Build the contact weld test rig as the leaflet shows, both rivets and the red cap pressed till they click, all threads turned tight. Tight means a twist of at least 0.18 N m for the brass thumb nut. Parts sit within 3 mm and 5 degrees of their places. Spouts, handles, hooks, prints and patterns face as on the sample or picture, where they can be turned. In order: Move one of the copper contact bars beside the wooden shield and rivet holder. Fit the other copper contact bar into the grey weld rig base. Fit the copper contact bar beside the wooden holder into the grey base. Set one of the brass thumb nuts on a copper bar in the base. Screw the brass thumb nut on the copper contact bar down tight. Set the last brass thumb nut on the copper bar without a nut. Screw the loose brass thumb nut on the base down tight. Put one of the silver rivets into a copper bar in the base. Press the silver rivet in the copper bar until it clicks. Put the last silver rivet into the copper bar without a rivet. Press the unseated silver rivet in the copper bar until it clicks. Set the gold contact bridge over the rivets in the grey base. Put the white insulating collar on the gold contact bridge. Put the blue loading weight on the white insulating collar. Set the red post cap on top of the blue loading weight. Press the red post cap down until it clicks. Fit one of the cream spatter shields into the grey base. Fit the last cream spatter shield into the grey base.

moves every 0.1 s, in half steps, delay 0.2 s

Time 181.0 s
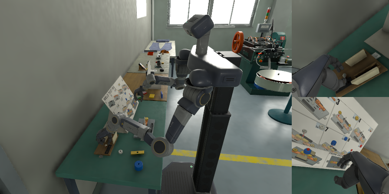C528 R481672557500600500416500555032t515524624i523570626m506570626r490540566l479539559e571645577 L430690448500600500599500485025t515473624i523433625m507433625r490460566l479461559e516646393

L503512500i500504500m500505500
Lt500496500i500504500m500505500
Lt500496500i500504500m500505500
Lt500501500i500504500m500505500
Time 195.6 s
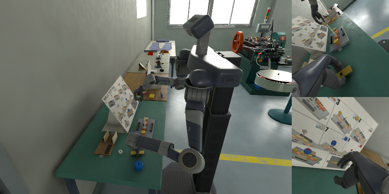C528 R481672557500600500416500555032t515524624i523570626m506570626r490540566l479539559e570645577 L482697433500600500505500400018t515469624i524436625m506436625r490459564l479460557e543637364

L501484501r500500497l500500498
L503472503500498500500
L504464507500494500500r500499497l500499498
L504460518500488500500
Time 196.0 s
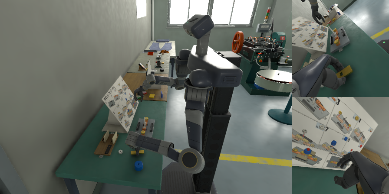C528 R481672557500600500416500555032t515524624i523570626m506570626r490540566l479539559e571645577 L482695433500600500505500400018t515469624i524437626m507436625r490460560l479460554e543636364

L507462530500480500500
L509468539500476500500r499499498l500499498e499498499
L510470544500472500500
L511470549501468501500
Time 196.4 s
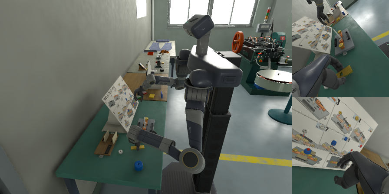C528 R481672557500600500416500555032t515524624i523570626m506570626r490540566l479539559e571645577 L483688437500600500514500401018t515469624i524437626m507436625r490459558l479459552e543635363

L513470555501466501500
L513472558500464500500
L513472558500462500500
L512472556500462500500
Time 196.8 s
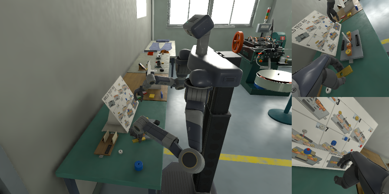C528 R481672557500600500416500555032t515524624i523570626m506570626r490540566l479539559e571645577 L485681448500600500537500407018t515469624i524437626m507436625r490458556l478458551e543638365

L512470556500462500500
L512472556500462500500
L512472556501462501500
L512472556501462501500
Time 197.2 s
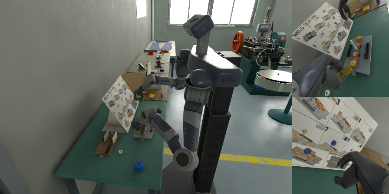C528 R481672557500600500416500555032t515524624i523570626m506570626r490540566l479539559e570645577 L487676460500600500561500421018t515469624i524437626m507436625r490458556l478458551e539646374

L512474556500462500500
L512476556500462500500
L512476556500464500500e443506581
L512476556500464500500e436494580
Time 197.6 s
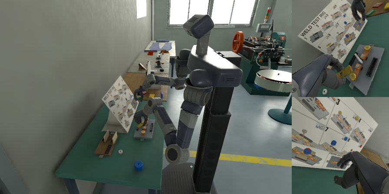C528 R481672557500600500416500555032t515524624i523570626m506570626r490540566l479539559e570645577 L489670473500600500581500442018t515469624i524437626m507436625r490458556l478458551e532654391

L512478554500464500500e440486581
L513484549501468501500e453484574
L512490542500474503500
L509498534500480500500
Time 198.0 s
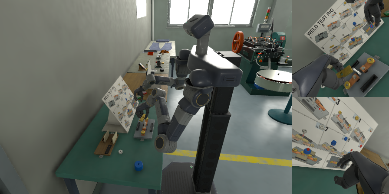C528 R481672557500600500416500555032t515524624i523570626m506570626r490540566l479539559e570645577 L491665485501600500594499467018t515469624i524437626m507436625r490458556l478458551e520654409

L507506524500484500500
L504512513
L504516504501498501500
L503512500
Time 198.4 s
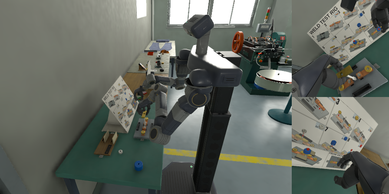C528 R481672558500600500416500555032t515524624i523570626m506570626r490540566l479539559e571645577 L493665493500600500599500483018t515469624i524437626m507436625r490458556l478458551e515652420

L501506499
hold
hold
hold
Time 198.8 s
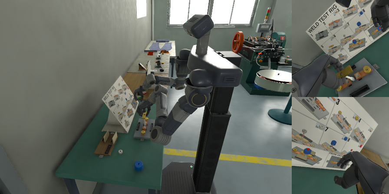C528 R481672557500600500416500555032t515524624i523570626m506570626r490540566l479539559e571645577 L493668494499600500599501484018t515469624i524437626m507436625r490458556l478458551e516653420

L504500496499496499500
L504502496500494497500
L503504497
L503506497
L503508497
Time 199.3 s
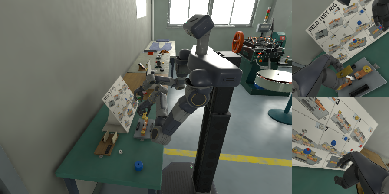C528 R481672557500600500416500555032t515524624i523570626m506570626r490540566l479539559e571645577 L493668494501600500599499487018t515469624i524437626m507436625r490458556l478458551e516653421

L501510499
L501518499
L503528497
L503540497
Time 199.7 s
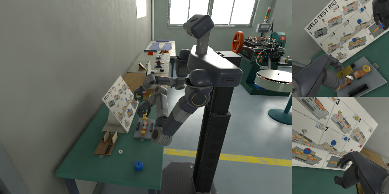C528 R481672557500600500416500555032t515524624i523570626m506570626r490540566l479539559e571645577 L493671494501600500599499487018t515469624i524437626m507436625r490458556l478458551e518654420

L501548499e522512483
L501550499t503482494i498510497r500499500e521510484
L501544499e521510487
L503532497e515508490
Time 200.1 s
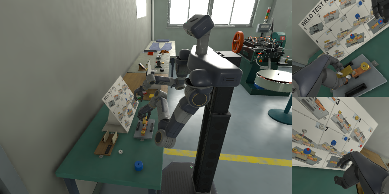C528 R481672557500600500416500555032t515524624i523570626m506570626r490540566l479539559e571645577 L494679494501600500599499487018t515469624i524437626m507436625r490458556l478458551e523656417

L503518497
L503508497
hold
hold
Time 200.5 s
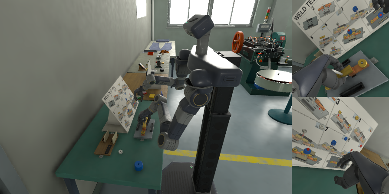C528 R481672557500600500416500555032t515524624i523570626m506570626r490540566l479539559e570645577 L493687494501600500599499487018t516469624i524436626m507436625r490457556l478458551e526658415

L501500499t502487496i499508498m499506497
Lt501496499i500503499m500502499
Lt500501500i500499500m500499500
Lt500502500i500498500m500498500
Lt500503500i500497500m500497500
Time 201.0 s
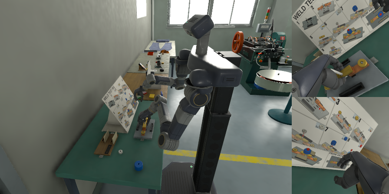C528 R481672557500600500416500555032t515524624i523570626m506570626r490540566l479539559e570645577 L493687494501600500599499487020t516471625i524436626m507436625r490457556l478458551e526658415

Lt500504500i500496500m500496500
Lt500505500i500495500m500495500r500501502l500502504
Lr500502506l500501503
Lr500501504l501502506
Ll501500503
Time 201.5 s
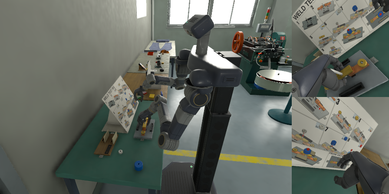C528 R481672557500600500416500555032t515524624i523570626m506570626r490540566l479539559e570645577 L493687494501600500599499487029t515475625i524431626m507431625r490458557l478459552e526658415

Lr500500502l500500503
L501498499l500500502
L501496499r500500502
L501494499r500500502
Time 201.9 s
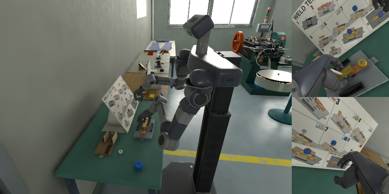C528 R481672557500600500416500555032t515524624i523570626m506570626r490540566l479539559e570645577 L493687494501600500599499487033t515477624i524429626m507429625r490459562l478460557e526658415

L503490497r500500502l501500501
L503476497r500500502
L501462499
L501448499r500501501l500501501
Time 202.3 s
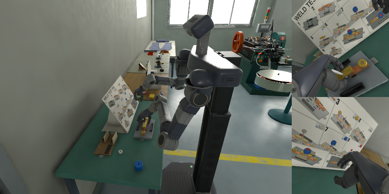C528 R481672557500600500416500555032t515524624i523570626m506570626r490540566l479539559e570645577 L494686494501600500599499487033t515477624i524429626m507429625r490459564l479460559e526658415

L500438494t500502500i500498500m500498500r500501501
L487438476
L471448455e483488478
L457476433e506498450
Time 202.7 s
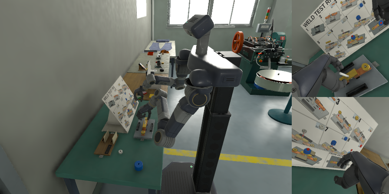C528 R481672558500600500416500555032t515524624i523570626m506570626r490540566l479539559e570645577 L493674493501600500599499487035t515478624i524428626m507428625r490460566l479461560e521656418

L448504419e536510434
L447520412e554516433
L445524413499502501500e556512440
L444524414e553508448
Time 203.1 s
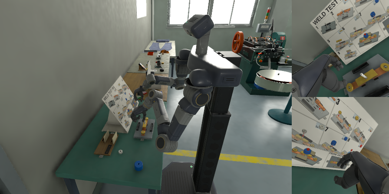C528 R481672557500600500416500555032t515524624i523570626m506570626r490540566l479539559e571645577 L483671478501600500599499487037t515479624i524427626m507427625r490460566l479461560e523656408

L444524414e549504456
L445526413e543502461
L445528413e535498464
L447528417501500501500e525494466
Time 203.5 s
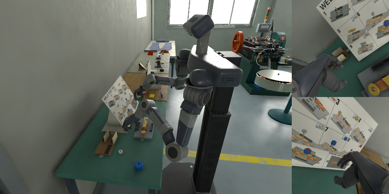C528 R481672557500600500416500555032t515524624i523570626m506570626r490540566l479539559e571645577 L470676459501600500599499486037t515479624i524427626m507427625r490460566l479461560e535657397

L451530421
L458532434
L470532451
L483530472
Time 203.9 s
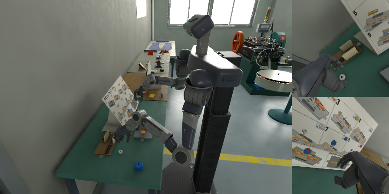C528 R481672557500600500416500555032t515524624i523570626m506570626r490540566l479539559e571645577 L459683442500600500599500486037t515479624i524427626m507427625r490460566l479461560e541657390

L494526489499502501500
L500518497
L501508499500500500500
L503502500
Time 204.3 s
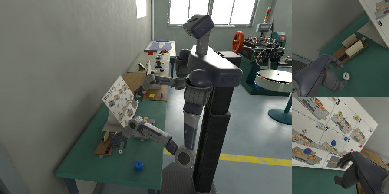C528 R481672557500600500416500555032t515524624i523570626m506570626r490540566l479539559e570645577 L455689437500600500599500485037t515479624i524427626m507427625r490460566l479461560e543656389

hold
hold
hold
L501504499
L500510497
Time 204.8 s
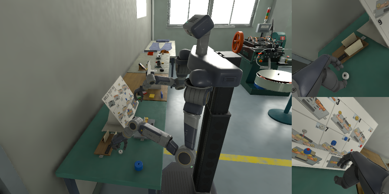C528 R481672557500600500416500555032t515524624i523570626m506570626r490540566l479539559e570645577 L455690437500600500599500485037t515479624i524427626m507427625r490460566l479461560e544657389

L500522497
L501530499t500495500i500505500m500504500
L503524500t500494500i500506500m500505500e509502503
L503514500i500506500m500505500e504500499
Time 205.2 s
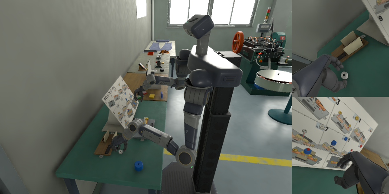C528 R481672557500600500416500555032t515524624i523570626m506570626r490540566l479539559e570645577 L455694436500600500599500485036t515479624i524427626m507427625r490460566l479461560e545657390

Lt500495500i500506500m500505500
L501500499t500496500i500506500m500505500
Lt500496500i500507500m500505500
Lt499500500i500507500m500505500
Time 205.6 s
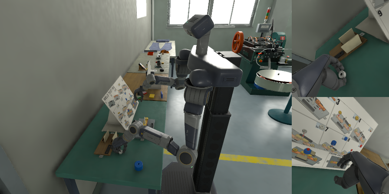C528 R481672557500600500416500555032t515524624i523570626m506570626r490540566l479539559e571645577 L455697436500600500599500485022t515472625i524435626m507434625r490460566l479461560e546658390

Lt500497499i499503499m500501499
Lt501490497i499503498m499502498r500500499l500499498
Lt502483496i499504498m499504498r500500497l501500497
Lt502484496i499507498m500506498l501499497
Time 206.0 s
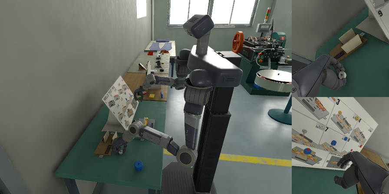C528 R481672557500600500416500555032t515524624i523570626m506570626r490540566l479539559e571645577 L455697436500600500599500485019t515472625i524440626m507437625r490460566l479461560e546658390

Li499508497r500500497l501499497
L501492499i498510497m500507497r500500497
L503484500i498509497l500500498
L504474501r500500497l500500498
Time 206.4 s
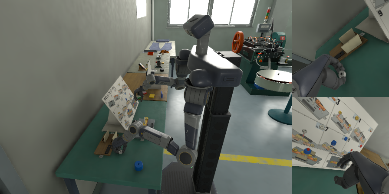C528 R481672557500600500416500555032t515524624i523570626m506570626r490540566l479539559e571645577 L455697436500600500599500485017t515469624i524439626m507436625r490460562l479460556e546658390

L507466507
L516462521r500499497l500499498
L524460535
L535460548
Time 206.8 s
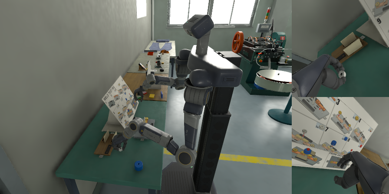C528 R481672557500600500416500555032t515524624i523570626m506570626r490540566l479539559e571645577 L456691438500600500599500485017t515469624i524439626m506437625r490460559l479460554e545657389

L542462557r500499498l500499498e483502514
L548462569e476502519
L552460576e468502524
L553460580r499498499e459500530
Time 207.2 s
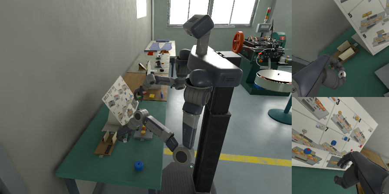C528 R481672557500600500416500555032t515524624i523570626m506570626r490540566l479539559e571645577 L463682449500600500599500485017t515469624i524439626m506437625r490459557l478459551e542658392

L555460581e450496535
L556460583e441492540
L558462581e434488548
L558462581500500500500e433482557
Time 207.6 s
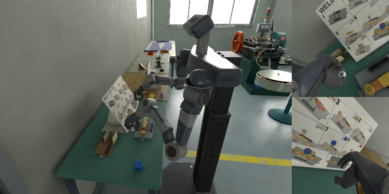C528 R481672557500600500416500555032t515524624i523570626m506570626r490540566l479539559e571645577 L475673467500600500599500485017t515469624i524439626m506437625r490457556l478458551e534658399

L553464580e437478567
L549472573e450480566
L543482562e464484560
L533494546e479490544
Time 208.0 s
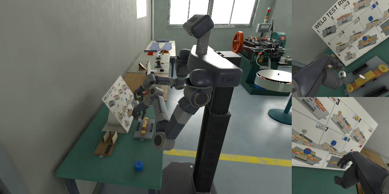C528 R481672557500600500416500555032t515524624i523570626m506570626r490540566l479539559e571645577 L486665485500600500599500485017t515469624i524439626m506437625r490457556l478458551e520654411

L526506534e492496528
L516514518
L507516504
L503512497
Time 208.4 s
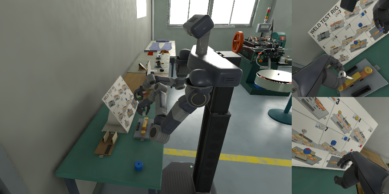C528 R481672558500600500416500555032t515524624i523570626m506570626r490540566l479539559e571645577 L493665494500600499599500485017t515469624i524439626m506437625r490457556l478458551e515652422

L501506499
L501502499
hold
hold
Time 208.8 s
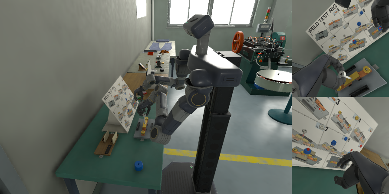C528 R481672557500600500416500555032t515524624i523570626m506570626r490540566l479539559e571645577 L493668495500600500599500485017t515469624i524439626m506437625r490457556l478458551e516652421

L504502496
L506506494503500500500
L504510496
L501516496
L500522497
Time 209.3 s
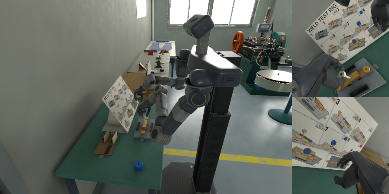C528 R481672558500600500416500555032t515524624i523570626m506570626r490540566l479539559e571645577 L494668494500600500599500485017t515469624i524439626m506437625r490457556l478458551e517653420

L501526499
L501532499
L501538499
L503540497e517508486
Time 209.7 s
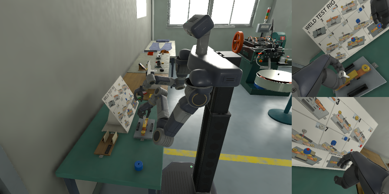C528 R481672557500600500416500555032t515524624i523570626m506570626r490540566l479539559e571645577 L493673494500600501599500485017t515469624i524439626m506437625r490457556l478458551e520655418

L503536497
L501526499
L501514499
L501506499
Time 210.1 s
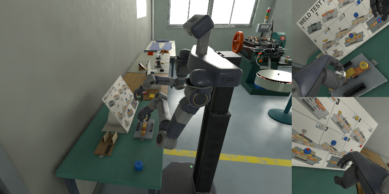C528 R481672557500600500416500555032t515524624i523570626m506570626r490540566l479539559e571645577 L494682494500600501599500485017t515469624i524439626m506437625r490457556l478458551e524657415

L501502499
hold
hold
Lt501493498i499504499m500503499
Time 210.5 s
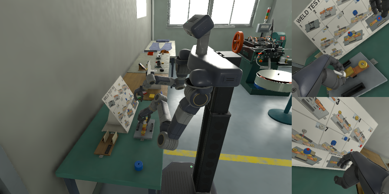C528 R481672557500600500416500555032t515524624i523570626m506570626r490540566l479539559e571645577 L493684494500600501599500485017t515469624i524439626m506437625r490457556l478458551e525658415

Lt499500500i500501500m500501500
Lt500501500i500498500m500498500
Lt500502500i500497500m500497500
Lt500503500i500496500m500496500
Lt500507500i500491500m500492500r500501502l500501501
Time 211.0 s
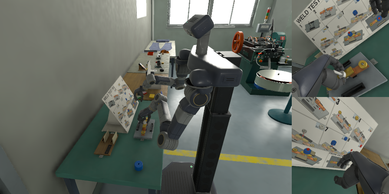C528 R481672557500600500416500555032t515524624i523570626m506570626r490540566l479539559e571645577 L493684494500600501599500485020t515471625i524438626m506436625r490457556l478458551e525658415

Lm500495500r501503503l501503503
Lr500501505l500501504
Lr500501504l500501503
Lr500499505l501500506
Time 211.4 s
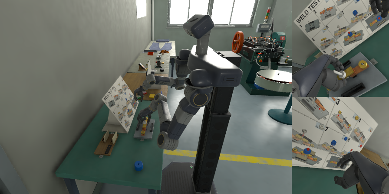C528 R481672557500600500416500555032t515524624i523570626m506570626r490540566l479539559e571645577 L493684494500600501599500485033t515477625i524429626m506429625r490458557l478460552e525658415

Lr500501505
L501498499i500501500r500501504
L501496499r500500502l500500501
L503494497r500500501
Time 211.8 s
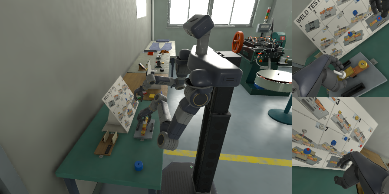C528 R481672557500600500416500555032t515524624i523570626m506570626r490540566l479539559e571645577 L493684494500600501599500485035t515479625i524428626m506429625r490459564l479461558e525658415

L503484497
L501472499
L501456499t500507500i500492500m500492501
L501440499t500512500i500487500m500487501
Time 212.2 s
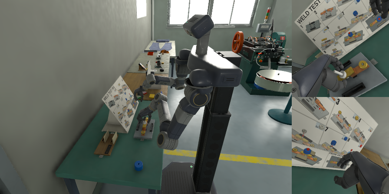C528 R481672557500600500416500555032t515524624i523570626m506570626r490540566l479539559e571645577 L494682494500600501599500485035t515479625i524429626m506429625r490460566l479461559e525657415

L498442476500508500500m500489500
L495458436500522500500e512502445
L493478415500528500500e551516422
L495494419500526500500e577522433
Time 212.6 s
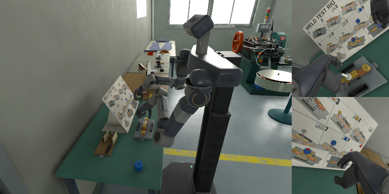C528 R481672558500600500416500555032t515524624i523570626m506570626r490540566l479539559e571645577 L493671492500600501599500483056t514488625i524417626m506418626r490460566l479461559e520655417

L498504431500524500500e577516444
L494506435499522501500e559500434
L491506432499524501500e530474409
L491508427500524500500e513450387
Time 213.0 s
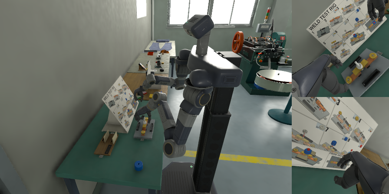C528 R481672557500600500416500555032t515524624i523570626m506570626r490540566l479539559e570645577 L492669476500600501593500463059t514490625i524416626m506416625r490460566l479461559e534659401

L493512415499526499500e525440382
L493514404499532499500e549430383
L493516395500534500500e562416390
L492516394500534500500e562408404
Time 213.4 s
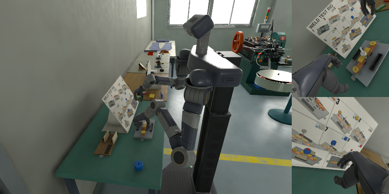C528 R481672557500600500416501555032t515524624i523570626m506570626r490540566l479539559e571645577 L490671460500600500584500446060t514490625i524416626m506416625r490460566l479461559e541650379

L492516394499536499500e554408424
L490516395500538497500e543414441
L489518397501536499500
L490520401501536501500
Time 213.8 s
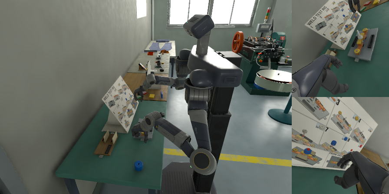C528 R481672557500600500416500555032t515524624i523570626m506570626r490540566l479539559e571645577 L488674437500600499567500426060t515490625i524416626m506416625r490460566l479461559e554631358

L493522410501532501500
L495524428500528500500
L498526451500520500500
L500528475500512500500
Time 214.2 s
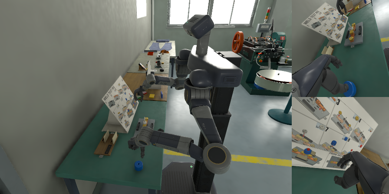C528 R481672557500600500416500555032t515524624i523570626m506570626r490540566l479539559e570645577 L485679415500600500546500411060t515490625i524416626m506416625r490460566l479461559e561620352

L501524490
L501514499
hold
L501500501
